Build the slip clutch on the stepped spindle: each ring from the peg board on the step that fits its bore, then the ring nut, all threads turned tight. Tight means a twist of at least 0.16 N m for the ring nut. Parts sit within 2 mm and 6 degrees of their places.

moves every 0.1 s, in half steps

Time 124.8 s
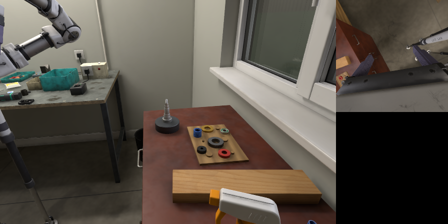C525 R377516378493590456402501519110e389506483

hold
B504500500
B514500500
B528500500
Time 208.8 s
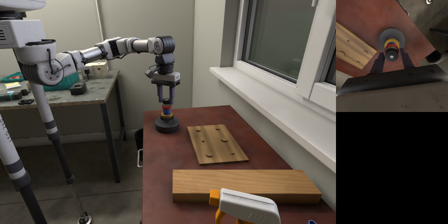C525 R496581443500600500409500542043e433529508

R500500500500390500500
R500500500500390500500e500492500
R500500500500390500500
R500500500500390500500
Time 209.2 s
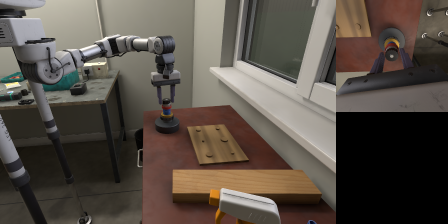C525 R496581443500600500407500463043e433527507

R500500500500390500500
R500500500500390500500
R500500500500390500500
R500500500500390500500
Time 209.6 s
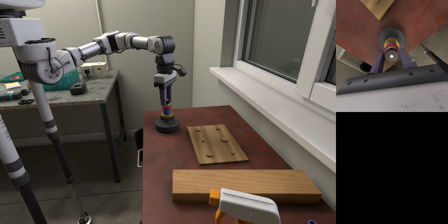C525 R496581443500600500464500407043e432522507

R500498500500390500500
R499500499500390500500
R500500500500390500500e497484497
R501500499500390500500
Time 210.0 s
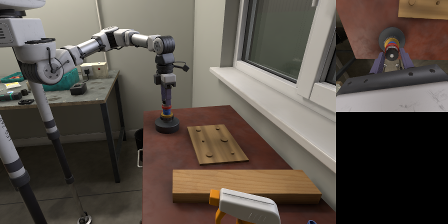C525 R496581443500600500543500410043e431518506

R500500500500390500500
R500500500500390500500
R500500500500390500500
R500500500500392500500
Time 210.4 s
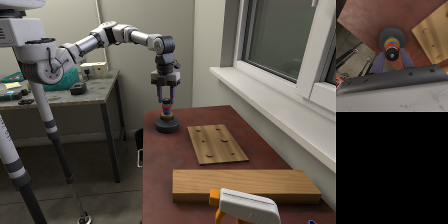C525 R496581443500600500595500470043e430512505

R500500500500408500500
R499500499500430500481e500486494
R499500499500460500500
R501500499500484500500
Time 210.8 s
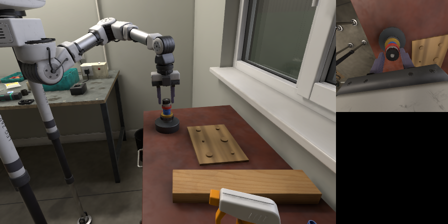C525 R496581443500600500599500513043e430509504

hold
hold
hold
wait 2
R497500500500528500500
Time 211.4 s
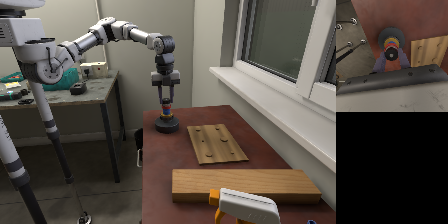C525 R496581443500600500599500513033e430509504

R497500500500556500500
R499500501500580500500
R499500501500598500500
R500500500500606500500
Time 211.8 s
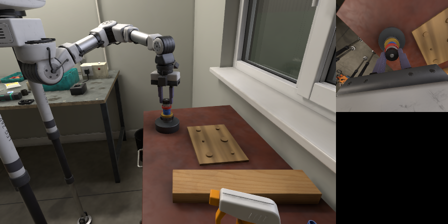C525 R496581443500600500592500460033e430512505

R500500500500608500500
R500500500500608500500
R500500500500608500500
R500500500500606500500e503528506
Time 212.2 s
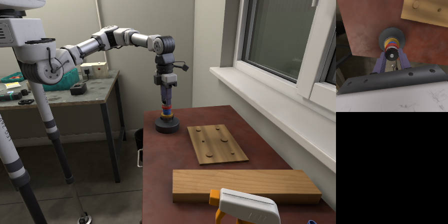C525 R496581443500600500535500406033e431517506

R500500500500606500500
R500500500500608500500
R500500500500608500500
R500500500500606500500
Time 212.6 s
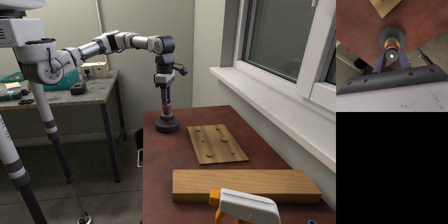C525 R496581443500600500458500409033e432522507

R501500499500606500500
R500500497500608500500
R499502499500608500500
R499502499500606500500
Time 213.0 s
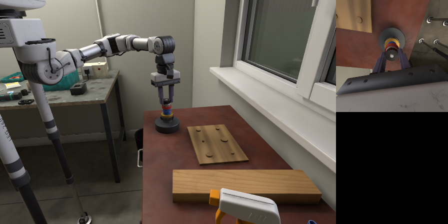C525 R496581443500600500406500466033e432526507

R499502499500606500500
R499502499500608500500
R499502499499608501500
R499502499499608501500
